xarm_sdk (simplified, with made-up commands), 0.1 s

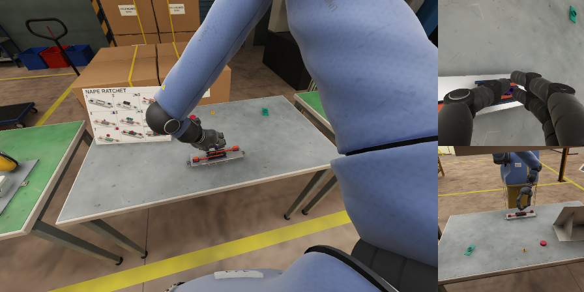R 647 -117 95, 46 -42 -78, -16 -90 40, 1, tips 0 -13 176, 15 8 177, -15 12 178. Base. Camera 135 -19 620, 68 -15 -72, -22 -98 0
arm.set_servo_cartesian([647.2, -116.7, 95.1, 153.0, -29.0, 3.8])
arm.set_gripper_position(3)
arm.move_thumb(0.0, -12.6, 176.3)
arm.move_index(15.2, 8.4, 176.9)
arm.move_middle(-15.2, 12.5, 178.2)
base.move(0.0, 0.0, 0.0)

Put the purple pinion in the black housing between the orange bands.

arm.set_servo_cartesian([647.3, -117.6, 90.8, 153.4, -28.8, 3.7])
arm.set_gripper_position(0)
arm.move_thumb(0.0, -9.6, 174.5)
arm.move_index(15.2, 8.2, 176.8)
arm.move_middle(-15.2, 7.7, 176.4)
